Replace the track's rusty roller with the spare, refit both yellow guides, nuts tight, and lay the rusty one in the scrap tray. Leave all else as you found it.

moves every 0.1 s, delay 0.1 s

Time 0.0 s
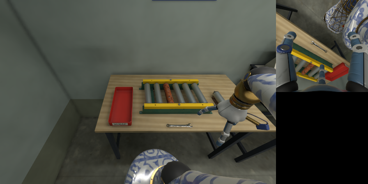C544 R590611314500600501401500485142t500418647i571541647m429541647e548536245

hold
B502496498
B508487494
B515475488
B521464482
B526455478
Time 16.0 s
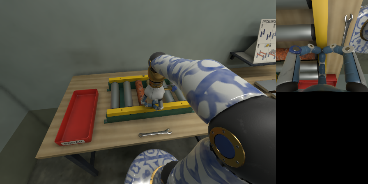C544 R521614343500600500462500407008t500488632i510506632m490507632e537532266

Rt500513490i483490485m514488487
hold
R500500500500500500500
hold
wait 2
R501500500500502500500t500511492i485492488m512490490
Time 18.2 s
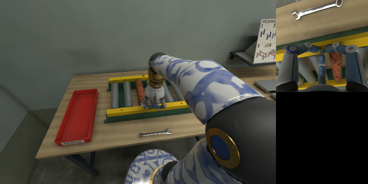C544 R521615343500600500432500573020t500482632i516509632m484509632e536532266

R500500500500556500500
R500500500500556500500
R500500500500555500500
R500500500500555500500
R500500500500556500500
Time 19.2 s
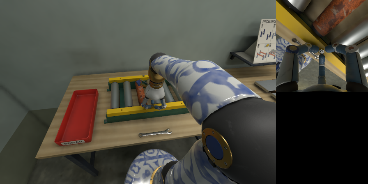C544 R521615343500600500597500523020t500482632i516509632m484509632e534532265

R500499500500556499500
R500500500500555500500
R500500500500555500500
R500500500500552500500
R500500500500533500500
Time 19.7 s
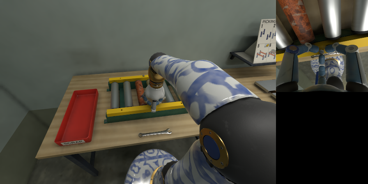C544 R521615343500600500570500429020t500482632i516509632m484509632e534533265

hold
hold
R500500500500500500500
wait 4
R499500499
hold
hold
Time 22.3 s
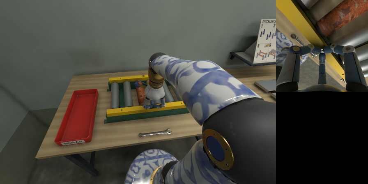C544 R521614343500600500569500572008t500489632i511506632m491506632e535532265

R500500501500444500500
R500500500500444500500
R499500500500445501500
R499500500500445501500
R499500500500444500500
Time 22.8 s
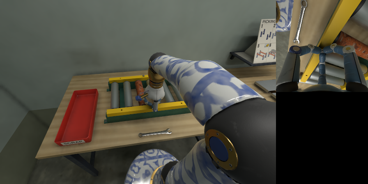C544 R521614343500600500473500596008t500489632i511506632m491507632e536533265

R499500500500444500500t500511492i481492485m515489486
R499500500500444500500
R499500500500444500500
R499500499500445500500
R499500499500445500500
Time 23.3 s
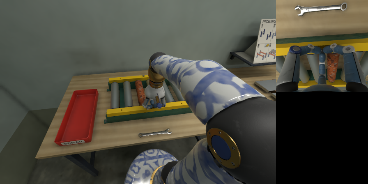C544 R521614343500600500403500524008t500489632i511506632m491506632e536532266

R499500499500444500500
R500500499500444500500
R500500499500444500500
R500500499500444500500
R500501499500448500500i481493485
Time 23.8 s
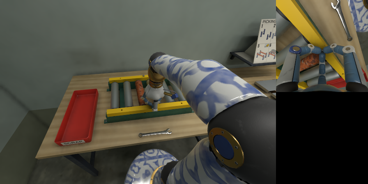C544 R521614343500600500431500428008t500489632i511506632m490506632e537533266

R500501499500468500500
R500501499500489500500
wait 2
R500500500500500500500
Ri480494484
hold
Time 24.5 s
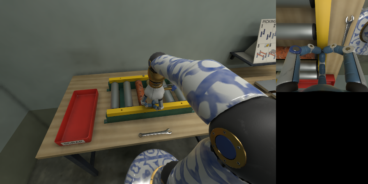C544 R521614343500600501464501407008t500489632i511506632m490506632e537533266

hold
R500500499500501500500t500507495i487496491m509493492
R501501499499502500500t500501499i498499499m502499499
R501501499499503500500t500499500i501500500m499500500
R500501499500504500500t500498500i502501500m499501500
R500501499500511500500t500497500i503502500m498501500
R500501500500522500500t500497500i503502500m497502500
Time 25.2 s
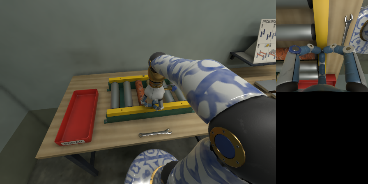C544 R521614343500600500460500408009t500488632i511506632m490507632e537533266

R501500500500537500500t500496500i503502500m496503500
R501500500500549500500
R500500500500555500500m498501500
R500500500500556499500t500499501
R500500500500556499500m499500500
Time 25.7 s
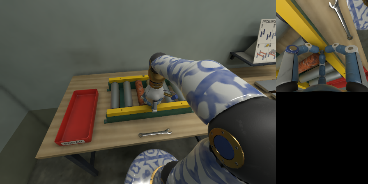C544 R521615343500600500405500467019t500483632i515509632m485509632e537533265

R500500500500556500500
R500500500500555500500
R500499500500555500500
R500500501500556500500
R500500500500556500500
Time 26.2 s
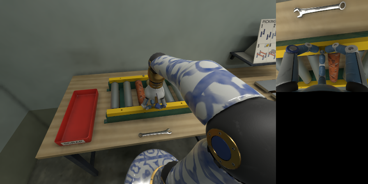C544 R521614343500600500424500565020t500482633i515509632m485509632e536532266

R500500500500555500500
R500500500500555500500
R500500500500556500500
R500500500500556500500
R500500500500556500500
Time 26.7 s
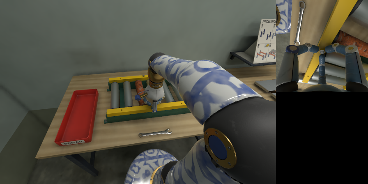C544 R521615343500600500519500598020t500482633i515509632m485509632e535532266

R500500500500556500500
R500500500500555500500
R500499500500555500500
R500499500500556499500
R500500500500556499500
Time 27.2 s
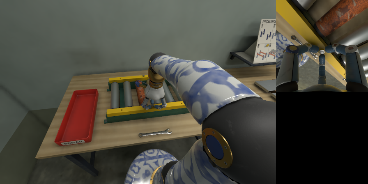C544 R521615343500600500590500543020t500482633i515509632m485509632e535532266

R500500500500556500500
R500500499500555500500
R501500499500555499500
R500500500500552499500
R500500500500533500500
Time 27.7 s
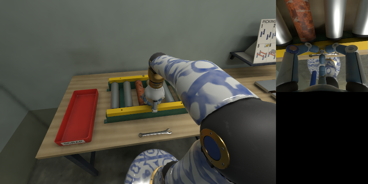C544 R521615343500600500576500435020t500482633i515509632m485509632e534533265

R500500500
hold
R500500500500500500500
hold
Rt500503500i498499500m502498500
R500499501500499500500t500505500i496498500m504497500
R500499501500498500500t500505500
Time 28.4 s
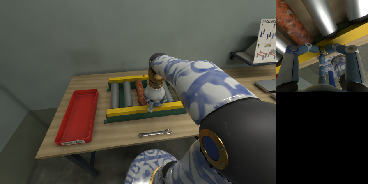C544 R521615343500600500562500422018t500484633i515508632m485509632e534533265

R500500500500498500500t500505500i496497500m504498500
R500500499500496500500t500502500i496497500m504498500
R500500500500489500500t500499500i498499500m500500501
R500500500500478500500t500505496i494497495m506497495
R500500500500463500500t500510493i488493490m512493490
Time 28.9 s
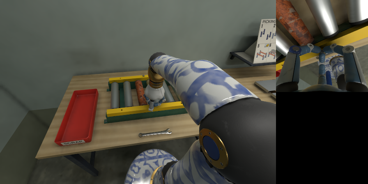C544 R521614343500600500572500431010t500487633i511507633m489506633e534533265

R500500500500451500500t500514490i484490485m517491485
R500500500500446501500t500512491m515491487
R500500500500444501500
R500500500500444500500m515490487
R500500500500444500500
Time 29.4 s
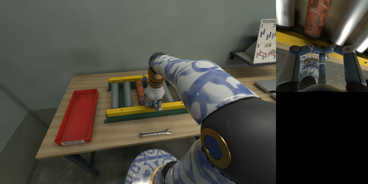C544 R521614343500600500598500518008t500488632i510506632m490507632e534532265

R500500500500444501500
R500500500500445501500
R500500500500445500500
R500500500500444500500
R500500500500444500500
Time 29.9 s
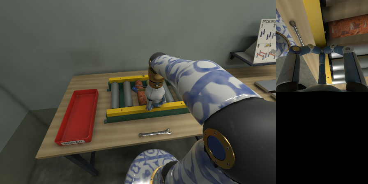C544 R521614343500600500534500594008t500488632i510506632m490506632e535532265

R500500500500444500500
R500500500500444501500
R500500500499445501500
R500500500500445500500
R500500500500444500500
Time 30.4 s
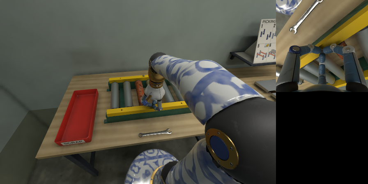C544 R521614343500600500444500583008t500488632i510506632m490506632e536532266

R500500500500444500500
R500500500500444500500
R500500500500444500500
R500500500500445500500
R500500499500445500500
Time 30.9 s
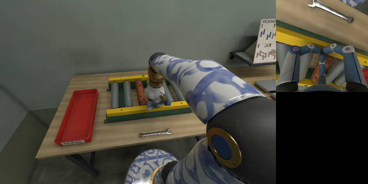C544 R521614343500600500402500482008t500488632i510506632m490506632e537532266

R500500499500444500500
R500500500500444500500
R500500500500448500500
R500500500500468500500
R500500500500488500500t500511492m514489487
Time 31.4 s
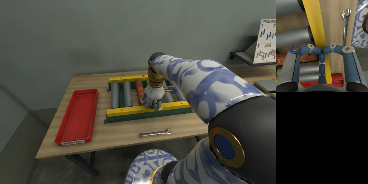C544 R521614343500600500460500408008t500488632i510506632m490506632e537533266

hold
hold
R500500500500502500500t500509494i487493489m511492491
Rt500503498i495497497m504497497
R500500500500502500500t500499500i501500500m499500500
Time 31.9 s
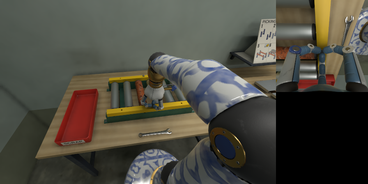C544 R521614343500600500463500407008t500488632i510506632m490506632e537533266

R500500500500504500500t500498500i501501500m499501500
R500501500500512500500t500498500i502501500m498501500
R500501500500522500500t500498500i502502500m498501500
R500500500500536500500t500496500i503502500m496502500
R500500500500549500500t500496500i503502500
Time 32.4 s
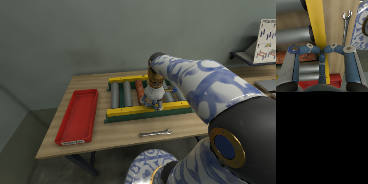C544 R521614343500600500441500419013t500485632i513507632m488508632e537533266

R500500500500555500500t500498500m498501500
R500500500500556500500t500499500
R500499500500555500500
R501499500500555500500m499500501
R500500500499556500500
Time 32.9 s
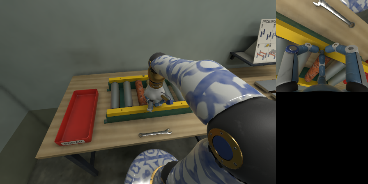C544 R521614343500600501400500508019t500482632i515509632m485509632e536532265

R500500500499556500500
R500500500500556500500
R500500500500556499500
R500500500500555500500
R500500500500555500500
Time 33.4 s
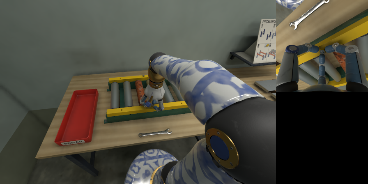C544 R521614343500600500458500591020t500482632i515509632m485509633e536532266

R500500499500556500500
R500500500500556500500
R500500500500556500500
R500499500500555499500
R500500500500555499500
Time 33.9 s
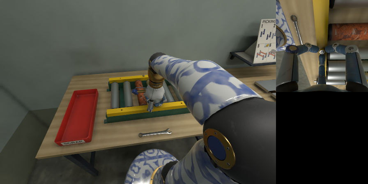C544 R521614343500600500557500582020t500482632i515509632m485509633e535532265

R500500500500556500500
R501500500500556500500
R501500500500555500500
R500500500500555500500
R500499500500556499500
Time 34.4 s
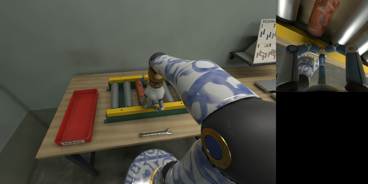C544 R521615343500600500600500492020t500482632i515509632m485509633e534533265

R500499500500556499500
R500500500500552500500
R500500500500533500500
hold
hold
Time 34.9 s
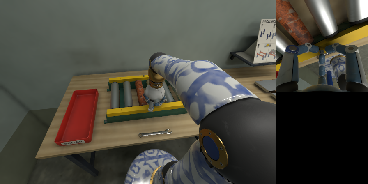C544 R521614343500600500562500422020t500482632i515509632m485509633e534533265

hold
R500500500500499500500t500505500i496498500m504497500
R500500500500498500500
R500500500500498500500i496498500m504497500
R500500500500497500500t500504501i496498500m505498500
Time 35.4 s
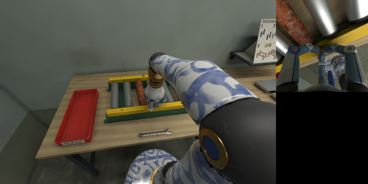C544 R521614343500600500564500423012t500486632i512507633m488506633e534533265

R500500500500489500500t500499500i496498500m501500500
R500500500500478500500t500501499i497498498m503498498
R500500500500463500500t500506495i491494493m510495492
R500500500500451500500t500511492i487492487m515492487
R500500500500445501500t500512491i484490486m517491485
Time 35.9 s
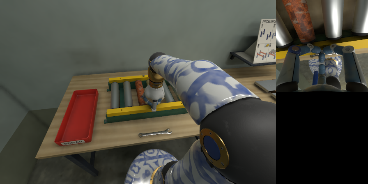C544 R521614343500600500594500466008t500488632i510506632m490506632e534533265

R500500500500444501500t500511492m516491486
R500499500500444500500m516491487
R500499500500445500500
R500500500500445501500
R500500500500444501500
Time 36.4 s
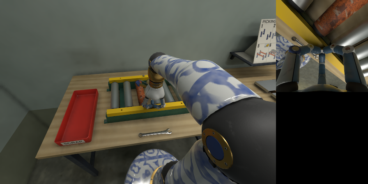C544 R521614343500600500577500564008t500488631i511506632m490506632e535532265

R500500500500444500500
R499500500500444500500
R499500500500444500500
R500500499500445501500
R500500499500445501500
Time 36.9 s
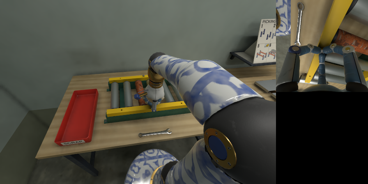C544 R521614343500600500492500600008t500488631i511506632m490506632e535532265

R500500499500444500500
R500500499500444500500
R500500499499445500500i484491486m515490487
R500500499500444500500
R500500499500444500500
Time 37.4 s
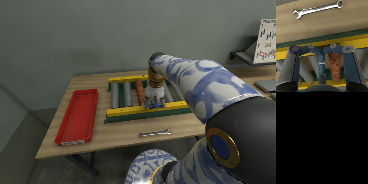C544 R521614343500600500410500544008t500488631i511506632m490506632e536532266

R500500499500445500500
R500500499500445500500
R500500499500444500500
R500500500500444500500
R501500500500444500500
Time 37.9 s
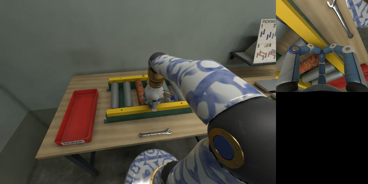C544 R521614343500600500423500436008t500488631i511506632m490506632e537532266

R501500500500448500500
R500500500500468500500
R500500500500489500500
R500500500500498500500t500510493i485492487m513491489
Rt500507495i488494490m510492492
